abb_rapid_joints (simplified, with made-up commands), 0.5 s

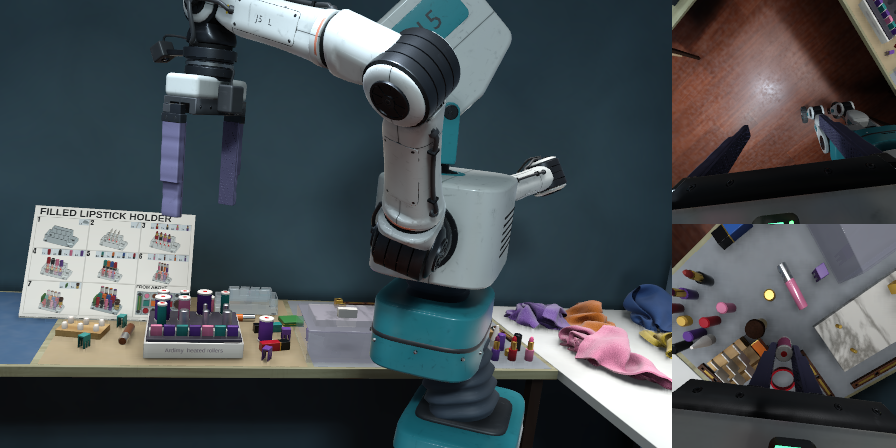R joints 66 124 -95 108 96 -62 -96, 151 -611 864, 0 0 -100, 98 -22 0, 28. L joints 13 136 9 100 140 -101 14, 306 398 1242, 0 0 -100, 0 -100 0, 128. Torso joints 376. Base. Camera -162 1159 1390, 33 -93 -18, -93 -35 9
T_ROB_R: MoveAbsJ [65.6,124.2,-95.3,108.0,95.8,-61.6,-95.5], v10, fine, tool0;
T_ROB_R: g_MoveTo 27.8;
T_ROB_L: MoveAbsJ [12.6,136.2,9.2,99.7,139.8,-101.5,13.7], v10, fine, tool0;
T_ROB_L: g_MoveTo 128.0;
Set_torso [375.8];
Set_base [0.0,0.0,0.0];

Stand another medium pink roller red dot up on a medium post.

T_ROB_R: MoveAbsJ [63.4,116.8,-76.4,117.3,95.8,-75.4,-76.4], v300, fine, tool0;
T_ROB_R: g_MoveTo 0.0;
T_ROB_L: MoveAbsJ [12.6,136.3,9.2,99.6,139.9,-101.5,13.6], v10, fine, tool0;
